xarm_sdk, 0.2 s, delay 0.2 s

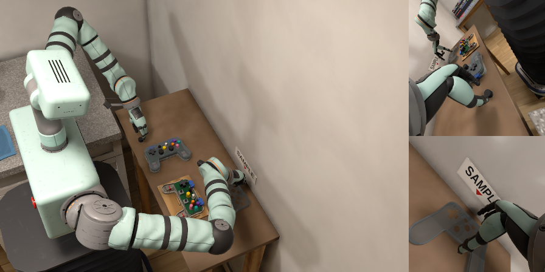R 524 -85 45, 0 0 -100, 100 5 0, 54, tips 12 -7 104, 12 84 105, 5 37 62. L 314 274 43, 0 -1 -100, -25 97 -1, 17, tips 13 -19 104, 13 -60 105, 5 -37 62. Base. Camera 4 -836 1452, 29 55 -78, 90 -43 3
right.set_servo_cartesian([524.4, -85.2, 45.1, 179.9, 0.2, 93.0])
right.set_gripper_position(572)
right.move_thumb(12.4, -6.6, 104.3)
right.move_index(12.3, 84.0, 104.7)
right.move_middle(5.3, 36.5, 62.0)
left.set_servo_cartesian([314.4, 273.9, 43.0, -179.7, -0.1, -165.2])
left.set_gripper_position(183)
left.move_thumb(12.5, -18.8, 104.3)
left.move_index(13.0, -60.3, 105.5)
left.move_middle(5.5, -37.1, 62.0)
base.move(0.0, 0.0, 0.0)

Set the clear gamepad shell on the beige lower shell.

right.set_servo_cartesian([525.7, -84.8, 20.2, 179.9, 0.2, 93.0])
right.set_gripper_position(416)
right.move_thumb(12.5, 5.4, 104.4)
right.move_index(12.4, 75.7, 104.8)
right.move_middle(5.3, 36.5, 62.1)
left.set_servo_cartesian([314.4, 274.1, 42.9, -179.7, -0.1, -165.2])
left.set_gripper_position(185)
left.move_thumb(12.7, -18.5, 104.3)
left.move_index(12.9, -60.3, 104.8)
left.move_middle(5.4, -37.2, 61.4)
base.move(0.1, 0.0, 0.0)
